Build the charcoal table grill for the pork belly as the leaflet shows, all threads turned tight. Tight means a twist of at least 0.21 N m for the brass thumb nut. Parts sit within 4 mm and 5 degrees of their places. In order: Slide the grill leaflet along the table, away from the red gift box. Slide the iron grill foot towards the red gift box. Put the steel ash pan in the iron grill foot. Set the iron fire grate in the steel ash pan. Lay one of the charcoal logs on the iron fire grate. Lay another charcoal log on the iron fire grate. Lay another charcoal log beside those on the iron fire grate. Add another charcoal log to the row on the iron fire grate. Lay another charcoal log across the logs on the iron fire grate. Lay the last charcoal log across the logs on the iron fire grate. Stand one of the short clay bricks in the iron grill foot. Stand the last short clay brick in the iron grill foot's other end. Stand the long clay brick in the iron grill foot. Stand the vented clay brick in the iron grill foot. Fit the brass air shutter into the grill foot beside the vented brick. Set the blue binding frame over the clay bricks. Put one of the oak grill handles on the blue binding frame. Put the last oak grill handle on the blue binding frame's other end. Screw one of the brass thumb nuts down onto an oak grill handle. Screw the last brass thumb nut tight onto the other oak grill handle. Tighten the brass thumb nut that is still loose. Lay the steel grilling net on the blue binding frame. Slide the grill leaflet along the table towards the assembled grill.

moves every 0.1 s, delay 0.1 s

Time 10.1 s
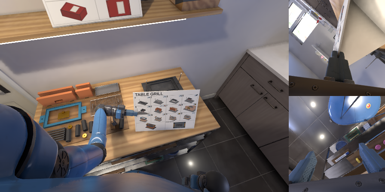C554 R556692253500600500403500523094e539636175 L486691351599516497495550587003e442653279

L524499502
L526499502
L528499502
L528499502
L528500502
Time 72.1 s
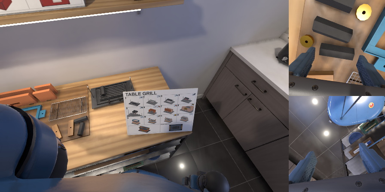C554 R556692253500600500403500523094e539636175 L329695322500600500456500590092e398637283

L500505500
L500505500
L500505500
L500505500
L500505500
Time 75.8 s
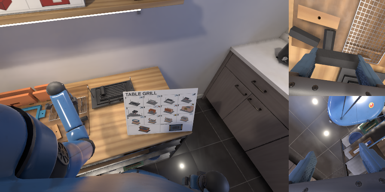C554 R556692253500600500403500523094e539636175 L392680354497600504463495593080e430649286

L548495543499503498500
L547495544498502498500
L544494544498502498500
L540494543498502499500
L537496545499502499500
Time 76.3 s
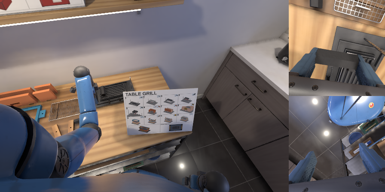C554 R556692253500600500403500523094e539636175 L418678378499600500467500594080e435642303

L536498548500502499500
L531501546
L522505538501501500500
L511510527501501500500
L499514515501501500500
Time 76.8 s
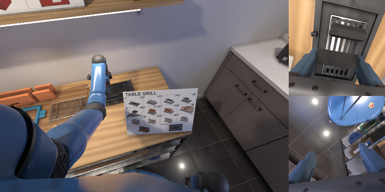C554 R556692253500600500403500523094e539636175 L432680399500600499469501595080e440628320

L492516505
L491516500
L493512498500501500500
L497505499
hold
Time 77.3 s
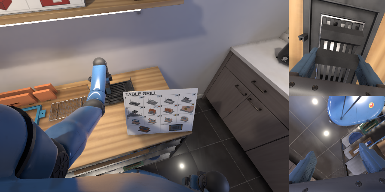C554 R556692253500600500403500523094e539636175 L429687401500600500471500596080e439627321

hold
hold
L500504500
L500508500500499500500
L500509500
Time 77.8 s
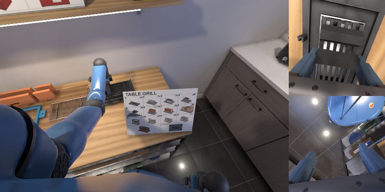C554 R556692253500600500403500523094e539636175 L429689401500600500470500595080e439627322

L500508500
L500507500
L500505500
hold
hold
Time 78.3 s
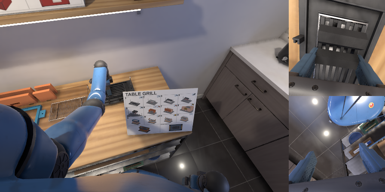C554 R556692253500600500403500523094e539636175 L429692401500600500470500595080e438627322

hold
L500501500500500500512
hold
hold
hold
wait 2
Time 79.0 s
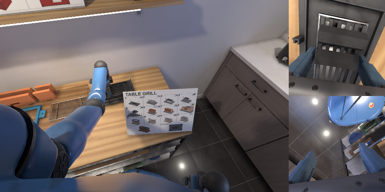C554 R556692253500600500403500523094e539636175 L429692401500600500470500595092e439627322

L500494500
L500483500
L499469499
L497455498
L493449495
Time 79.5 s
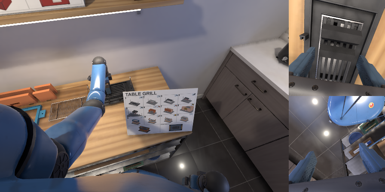C554 R556692253500600500403500523094e539636175 L428679400500600500470500595092e438627321

L488452490
L483462489500500500500
L479473491502501500500
L472482491505501501500
L462488488507500502500
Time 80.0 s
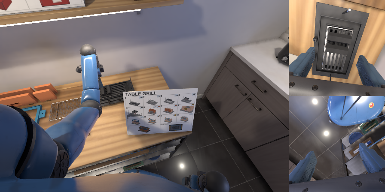C554 R556692253500600500403500523094e539636175 L418660395499600504471495596092e433629319

L455495481506500502500
L451503473504500502500
L450509466501500502500
L451513463
L453514461498500501500
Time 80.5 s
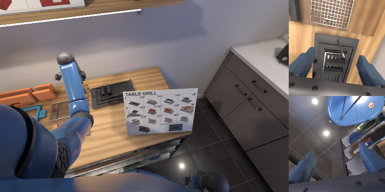C554 R556692253500600500403500523094e539636175 L392662380496599511471489595092e424637307

L455515460498500501500
L456514459497500501500
L457515458496500500500
L458515457496500499500
L459515456496500498500
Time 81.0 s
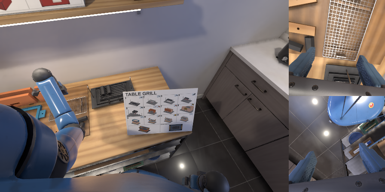C554 R556692253500600500403500523094e539636175 L370670359496600506471493596092e417640297

L462513458496500498500
L468512462496500498500
L470511467497500498500
L469510471
L464511471
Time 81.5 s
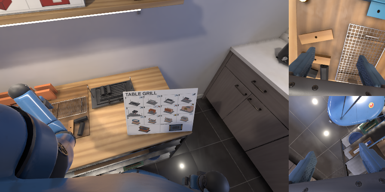C554 R556692253500600500403500523094e539636175 L349677337501600500471500596092e408641288

L458513467
L455515464500501500500
L455517464
L460517468
L468516475
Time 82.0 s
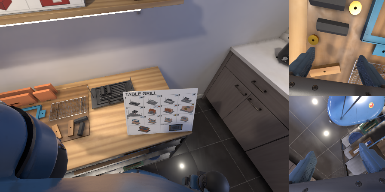C554 R556692253500600500403500523094e539636175 L326686318501600500472501596092e396636282

L478515483
L489515491
L496511497
L499504499500500501500
hold
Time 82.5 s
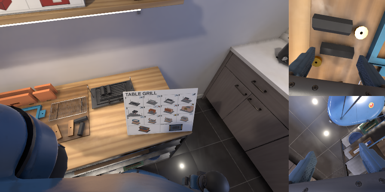C554 R556692253500600500403500523094e539636175 L319693313500600500472500596092e392633280

L500500500
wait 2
L500501500
L500503501
L500505501501500501500
L500505500
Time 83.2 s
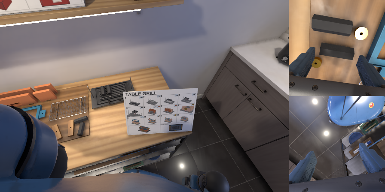C554 R556692253500600500403500523094e539636175 L319694313500600500472500596092e392634280

L500505499
L501505500
L500506500
L500506500
L500505500
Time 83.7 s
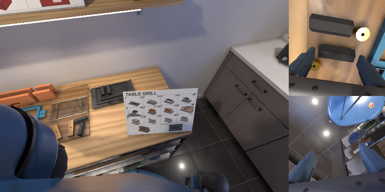C554 R556692253500600500403500523094e539636175 L319697313499600501472499596092e392634280

L500505500
L500505500
L500505500
L500505500
L500505500
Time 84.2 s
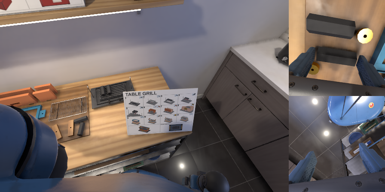C554 R556692253500600500403500523094e539636175 L319700313499600501472499596092e392634280

L500505500
L500504500
hold
hold
L500499500500500500483
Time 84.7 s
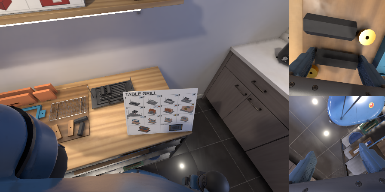C554 R556692253500600500403500523094e539636175 L319702313499600501472499596092e392633280

hold
hold
L501500500
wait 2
L500500500
L500492500500500500494
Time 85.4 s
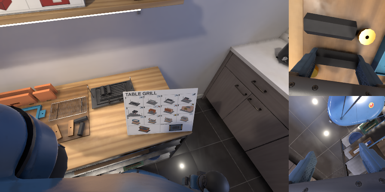C554 R556692253500600500403500523094e539636175 L319702313499600501472499596080e392633280

L500481500
L500475500
L501475500
L509479503
L519484507
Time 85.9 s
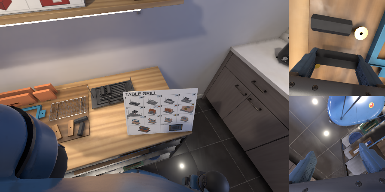C554 R556692253500600500403500523094e539636175 L320691314499600501472499596080e394635280

L533488512
L546489517
L555491520
L558492521
L557494521
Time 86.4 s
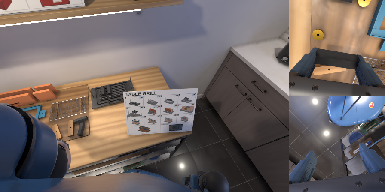C554 R556692253500600500403500523094e539636175 L342685322499600501472499596080e411645279

L555495520500499499500
L551496522
L548496526502500501500
L549496531503500502500
L551495535503500501500
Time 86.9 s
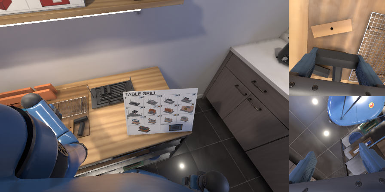C554 R556692253500600500403500523094e539636175 L371682335497600502471497596080e426650279

L551495538502500500500
L550495539502500500500
L549495540501500499500
L548495541
L548495542500500498500
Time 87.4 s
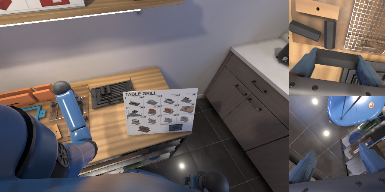C554 R556692253500600500403500523094e539636175 L399680356497600505471494596080e433649286

L547495542499500498500
L545496541497500498500
L542496538496499498500
L539496540
L538496544
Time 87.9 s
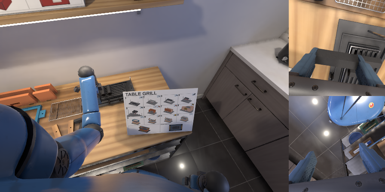C554 R556692253500600500403500523094e539636175 L423678377499600500470500596080e438641304

L538497546
L536499546
L528504540
L517508531
L505512519
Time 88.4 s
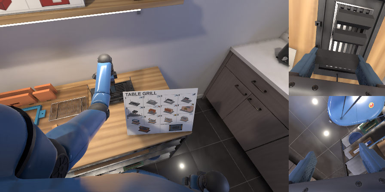C554 R556692253500600500403500523094e539636175 L441679400500600499470500596080e444627322

L495514508
L491516502
L492515499500500500500
L496509498
L499503499
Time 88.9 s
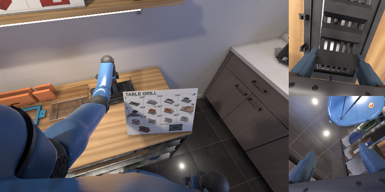C554 R556692253500600500403500523094e539636175 L440686404500600500470500596080e444625324

L500500500
hold
hold
L499503500
L499507500
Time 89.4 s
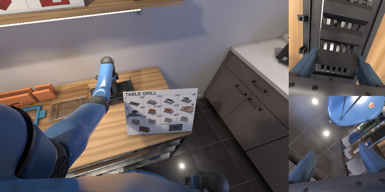C554 R556692253500600500403500523094e539636175 L440687404500600500470500596080e443624324

L499508500
L500509500
L500507500
L500505500
L500503500
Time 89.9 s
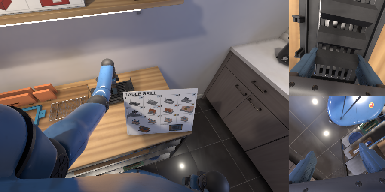C554 R556692253500600500403500523094e539636175 L439691404500600500470500596080e443624325

hold
L500502499500500500500
hold
hold
L500500500500500500500
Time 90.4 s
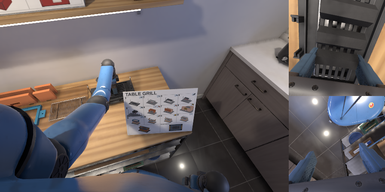C554 R556692253500600500403500523094e539636175 L439691404499600501470499596080e443624324

hold
hold
hold
hold
L500500500500500500512
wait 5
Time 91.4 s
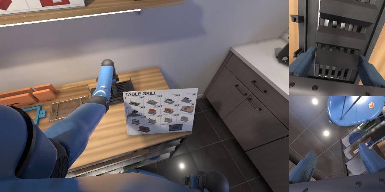C554 R556692253500600500403500523094e539636175 L439692404499600501470499596092e443624324

L500494500
L500486499
L499480498499498500500
L497476496499494500500
L492476491500489500500
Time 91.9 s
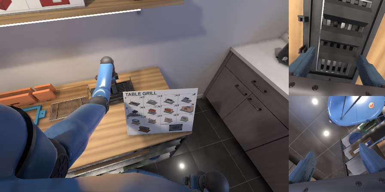C554 R556692253500600500403500523094e539636175 L439683403499600500466500594092e443625323

L485482482500483500500
L476488472500477500500
L467493462500471500500
L463499456499467500500
L462503454499466500500
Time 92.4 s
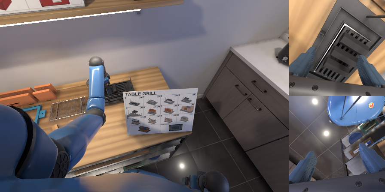C554 R556692253500600500403500523094e539636175 L425677387499600500427499569092e437637310

L462505455500466500500
L463506457500467500500
L462507459500467500500
L461508459501466500500
L462509458501467500500
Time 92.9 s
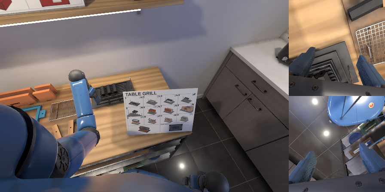C554 R556692253500600500403500523094e539636175 L404681363500600502401499511092e432647292

L464510458500469500500
L470511463499473500500
L479511470498478500500
L486511480498484500500
L493513489499491500500
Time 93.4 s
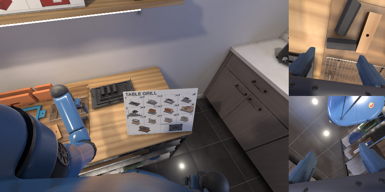C554 R556692253500600500403500523094e539636175 L389687345500600500406500465092e431651281

L497511496499496500500
hold
L500500500500500500500
hold
hold
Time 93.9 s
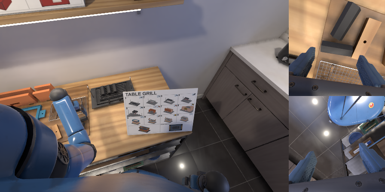C554 R556692253500600500403500523094e539636175 L389690344500600500408500461092e431651279

L500501500
L500503500
L500505500
L501506500
L501506500
L500505500501500500500
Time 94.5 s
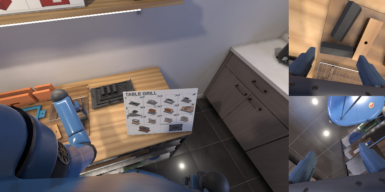C554 R556692253500600500403500523094e539636175 L389692344500600499408500461092e431652279

L500505500
L500505500
L500505500
L500505500
L500506500
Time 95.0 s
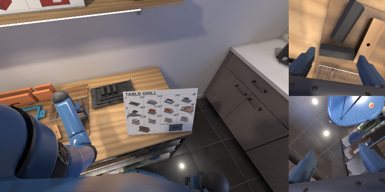C554 R556692253500600500403500523094e539636175 L389695344500600500408500461092e432652278

L500506500
L500505500
L500505500
L500505500
hold
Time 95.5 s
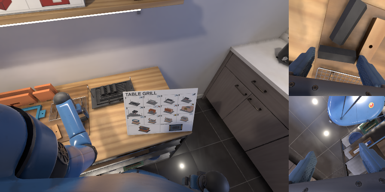C554 R556692253500600500403500523094e539636175 L389698344500600500408500461092e432652278

hold
L500500500500500500483
hold
hold
hold
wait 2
